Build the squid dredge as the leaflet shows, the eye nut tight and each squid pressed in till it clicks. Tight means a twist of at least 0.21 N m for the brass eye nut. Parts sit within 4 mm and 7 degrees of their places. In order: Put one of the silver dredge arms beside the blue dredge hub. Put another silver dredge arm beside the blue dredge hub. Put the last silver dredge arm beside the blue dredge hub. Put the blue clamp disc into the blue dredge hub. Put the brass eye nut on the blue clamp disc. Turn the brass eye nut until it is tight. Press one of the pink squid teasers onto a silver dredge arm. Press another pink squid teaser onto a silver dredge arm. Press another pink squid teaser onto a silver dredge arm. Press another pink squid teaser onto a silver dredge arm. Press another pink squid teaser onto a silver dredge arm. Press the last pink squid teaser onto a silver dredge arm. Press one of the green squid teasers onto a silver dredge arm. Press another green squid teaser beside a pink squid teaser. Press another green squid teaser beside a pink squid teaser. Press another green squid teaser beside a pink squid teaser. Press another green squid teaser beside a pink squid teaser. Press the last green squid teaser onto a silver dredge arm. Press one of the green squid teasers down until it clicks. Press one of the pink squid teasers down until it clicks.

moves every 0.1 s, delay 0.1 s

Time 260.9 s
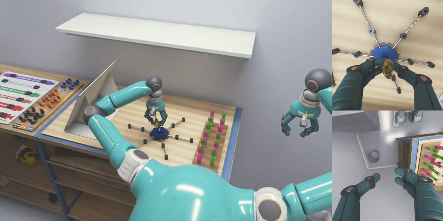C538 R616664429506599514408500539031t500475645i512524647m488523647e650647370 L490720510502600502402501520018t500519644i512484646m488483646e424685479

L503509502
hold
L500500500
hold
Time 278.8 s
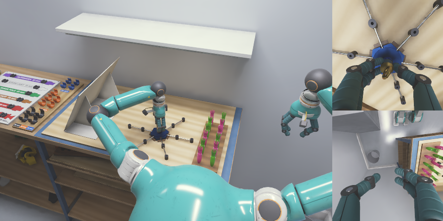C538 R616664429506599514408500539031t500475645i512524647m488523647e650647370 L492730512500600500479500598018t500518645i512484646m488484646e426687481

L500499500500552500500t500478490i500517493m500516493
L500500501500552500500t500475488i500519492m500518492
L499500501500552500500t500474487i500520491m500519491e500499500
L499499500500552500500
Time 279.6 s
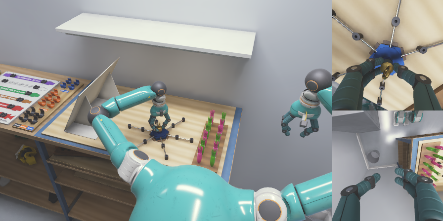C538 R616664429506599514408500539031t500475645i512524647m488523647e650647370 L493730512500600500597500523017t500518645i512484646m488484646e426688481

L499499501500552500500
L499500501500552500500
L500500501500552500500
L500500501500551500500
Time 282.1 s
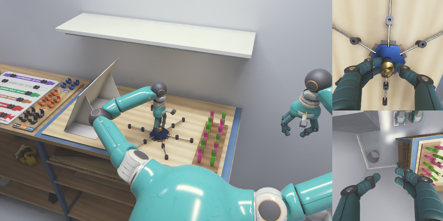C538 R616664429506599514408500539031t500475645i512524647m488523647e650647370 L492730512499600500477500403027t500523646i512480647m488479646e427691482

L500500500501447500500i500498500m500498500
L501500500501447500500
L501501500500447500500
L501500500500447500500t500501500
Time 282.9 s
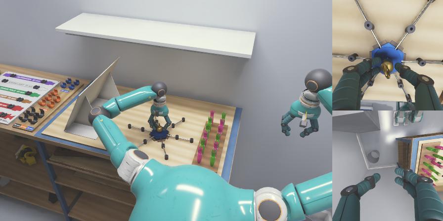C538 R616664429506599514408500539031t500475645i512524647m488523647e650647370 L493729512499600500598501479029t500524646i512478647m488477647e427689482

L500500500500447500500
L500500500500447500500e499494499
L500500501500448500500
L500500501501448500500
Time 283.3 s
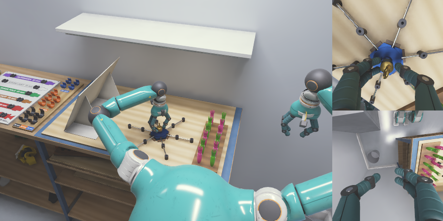C538 R616664429506599514408500539031t500475645i512524647m488523647e650647370 L493729512500600499583501555030t500524646i512478647m488477647e427688482

L499500500500447500500
L499500500500447500500
L500500500500447500500
L500500500500448500500
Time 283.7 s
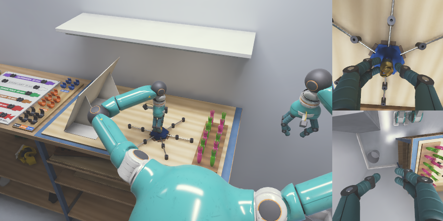C538 R616664429506599514408500539031t500475645i512524647m488523647e650647370 L493729512500600499519501598030t500524646i512478647m488477647e426687481

L500500500500448500500
L499500500500447500500
L499500500500447500500
L500500500500447500500e499495499
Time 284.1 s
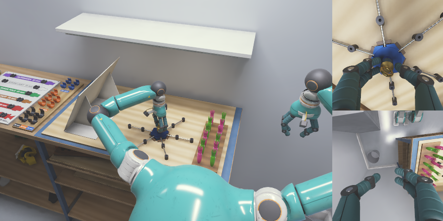C538 R616664429506599514408500538031t500475645i512524647m488523647e650647370 L492729512501600499444501583030t500524646i512478647m488477647e426687481

L500500499500447500500
L500499499500447500500
L500500500500451500500
L500500500500470500500
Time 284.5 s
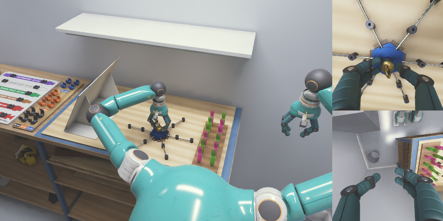C538 R616664429506599514408500539031t500475645i512524647m488523647e650647370 L492729512501600500402501518030t500524646i512478647m488477647e426685481

L500500500500489500500
hold
hold
L500500500500502500500t500496500i500504500m500504500
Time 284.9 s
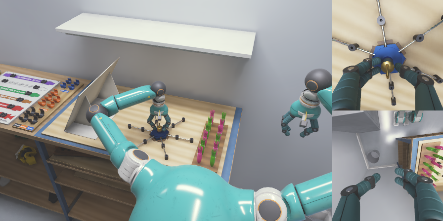C538 R616664429506599514408500539031t500475645i512524647m488523647e650647370 L492729512501600500400501500030t500524646i512478647m488477647e425685481

L500500500500503500500t500495500i500505500m500505500
L500500500500504500500t500495500i500505500
L500500500500505500500t500500499i500505500m500505500
L500500500500508500500t500501500i500501500m500505500
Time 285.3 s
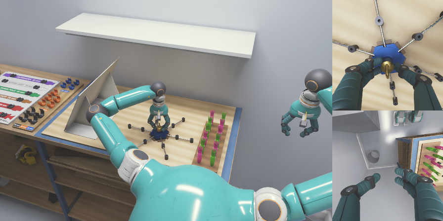C538 R616664429506599514408500538031t500475645i512524647m488523647e650647370 L492729512501600500400501505023t500521646i512481647m488482647e425685481

L500500500500514500500m500505500
L500500500500529500500t500499500i500502499m500501500
L500501500500544500500t500489496i500509497m500507497
L500501499500551500500t500483493i500514495m500511495
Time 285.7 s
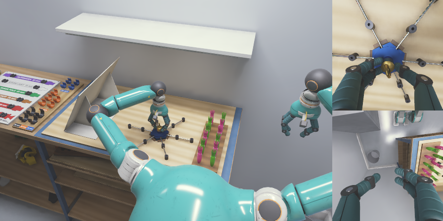C538 R616664429506599514408500539031t500475645i512524647m488523647e650647370 L493729512501600500407501537022t500522646i512482647m488484647e426686481

L500500499500552500500t500482493i500514495m500513495
L500500499500552501500t500482493i500514495m500513495e501500501
L500499499500552501500t500479491i500516493m500515493
L499499499500551500500
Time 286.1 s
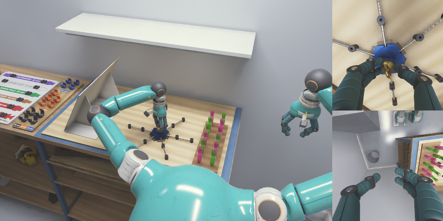C538 R616664429506599514408500539031t500475645i512524647m488523647e650647370 L493730512500600500460500592018t500520645i512484646m488486646e426687481

L499500500500551500500t500478490i500517493m500516493
L499500500500552500500
L499499500500552500500t500475488i500519492m500518492
L499499500500552500500t500474488i500520492m500519492
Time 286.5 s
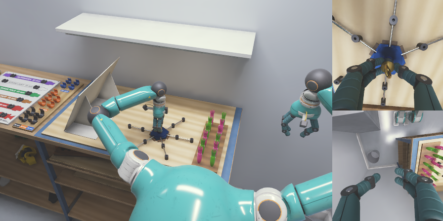C538 R616664429506599514408500539031t500475645i512524647m488523647e650648370 L493730512500600499536501593017t500520645i512485646m488486646e426688481

L499500500500552500500
L499500500500552500500e499498499
L499499500500552500500
L499499500500552500500
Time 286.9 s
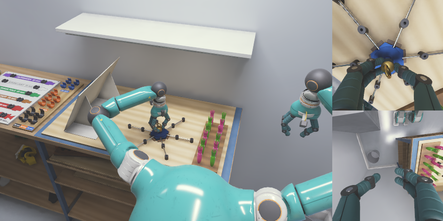C538 R616664429506599514408500538031t500475645i512524647m488523647e650647370 L492730512499600500591501541017t500519645i512485646m488486646e426688481

L499500500500551500500
L499500501500552500500
L499500501500552500500
L499500501500552500500
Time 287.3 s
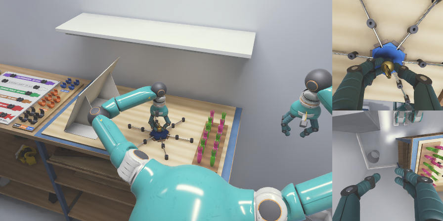C538 R616664429506599514408500539031t500475645i512524647m488523647e650647370 L492730512499600500594501465017t500519645i512485646m488486646e426689481

L500500501500552500500
L500500501500551500500
L500500501500552500500
L500500501499552500500
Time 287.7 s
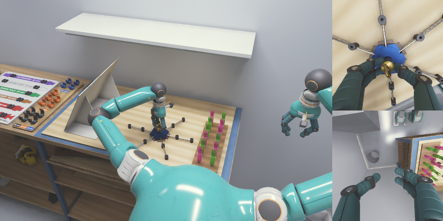C538 R616664429506599514408500538031t500475645i512524647m488523647e650647370 L492730512500600501542501409017t500519645i512485646m488486646e426690481

L500500501499552500500
L500500501500552500500
L500500500500552500500
L500500500500552500500e500498500
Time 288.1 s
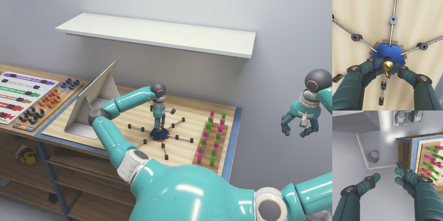C538 R616664429506599514408500538031t500475645i512524647m488523647e650647370 L492730512500600501466501406017t500519645i512485646m488486646e426691482

L500500501499548500500
L500499500499530500500
L500500500500511500500
hold
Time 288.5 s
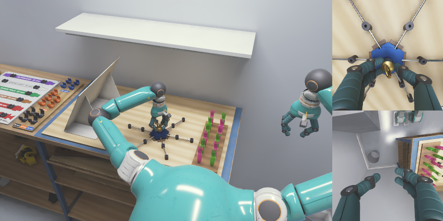C538 R616664429506599514408500539031t500475645i512524647m488523647e650648370 L492730512501600500421500438017t500519645i512485646m488486646e426691482

hold
L500499500500498500500t500481492i500516494m500515494
L500499500500497500500t500493498i500506498m500505498
L500500500500496500500t500501500i500499500m500499500
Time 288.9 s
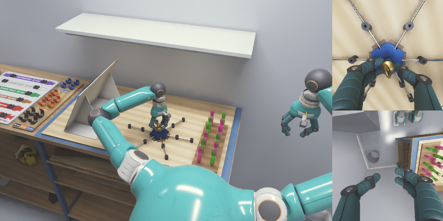C538 R616664429506599514408500539031t500475645i512524647m488523647e650647370 L492730512501600500422501438017t500519645i512484646m488486646e426691481

L500500500500492500500t500502500i500498500m500498500
L500500500500475500500t500503500i500497500m500497500
L500500500499457500500i500497500m500497500
L500500500499449500500t500502500
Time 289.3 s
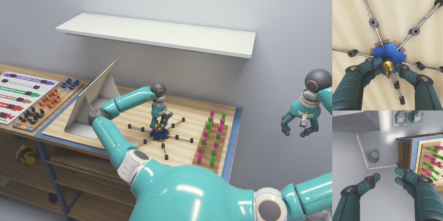C538 R616664429506599514408500539031t500475645i512524647m488523647e650647370 L492730512501600501442501419024t500523645i512481647m488483646e426691481

L501500499500448500500
L501500499500448500500
L500500500500447500500t500499500i500498500m500497500
L500500500500447500500
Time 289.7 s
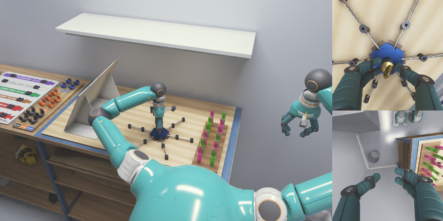C538 R616664429506599514408500539031t500475645i512524647m488523647e650647370 L492730512501600500516500401027t500524645i512480647m488481646e426691482

L501500500500447500500i500498500m500497500e500496500
L501500500500447500500m500498500
L500500500500447500500t500501500
L500500500500447500500
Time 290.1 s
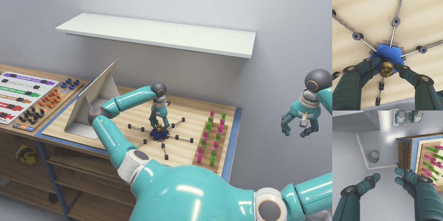C538 R616664429506599514408500539031t500475645i512524647m488523647e650648370 L493730512500600500582500443028t500523645i512478647m488478646e426690482

L500500500500447500500
L500500500500448500500
L500500501500448500500e499495499
L500500501500447500500
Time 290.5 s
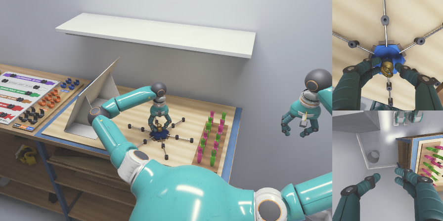C538 R616664429506599514408500538031t500475645i512524647m488523647e650648370 L493730512500600500598500518029t500524645i512478647m488478646e426689482

L500500500500447500500
L500501500500447500500
L500500500500447500500
L500500500500447500500
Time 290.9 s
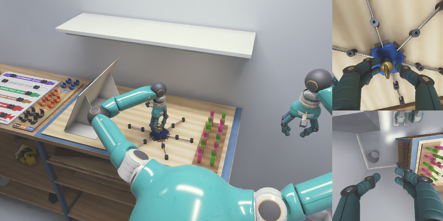C538 R616664429506599514408500539031t500475645i512524647m488523647e650647370 L493730512500600500555500583029t500524645i512478647m488478646e426688481

L499500500500447500500
L499500500500447500500
L500500500500448500500
L500500500500448500500e499494499
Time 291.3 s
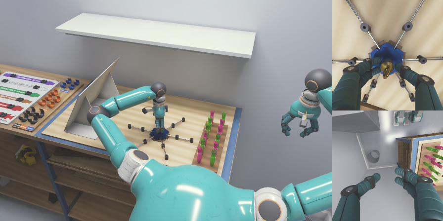C538 R616664429506599514408500539031t500475645i512524647m488523647e650647370 L492730512500600500479500598029t500524645i512478647m488478646e426687481

L500500500500447500500
L499499500500447500500
L499500500500447500500
L500500500500447500500
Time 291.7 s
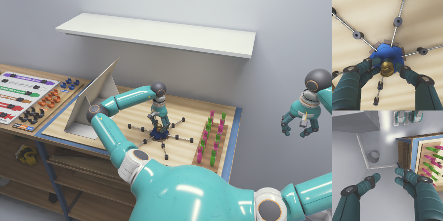C538 R616664429506599514408500539031t500475645i512524647m488523647e650647370 L492730512500600500416500554029t500524645i512478647m488478646e426686481

L500500500500451500500
L500500500500470500500
L500500500500489500500
hold
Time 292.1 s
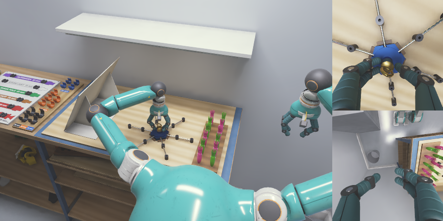C538 R616664429506599514408500539031t500475645i512524647m488523647e650647370 L492730512500600500400500500029t500524645i512478647m488478646e426685481

hold
L500500500500502500500t500496500i500504500m500504500
L500500500500503500500i500505500m500505500
L500500500500504500500t500496500i500505500
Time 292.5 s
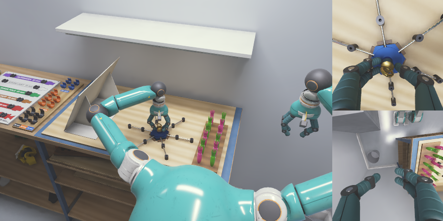C538 R616664429506599514408500539031t500475645i512524647m488523647e650647370 L492730512500600500400500501026t500522645i512479647m488479646e426685481

L500500500500505500500t500496500i500505500m500505500
L500500500500508500500t500501500i500501500m500505500
L500500500500514500500t500495499i500505499m500504499
L500500500500529500500t500483493i500513495m500512495
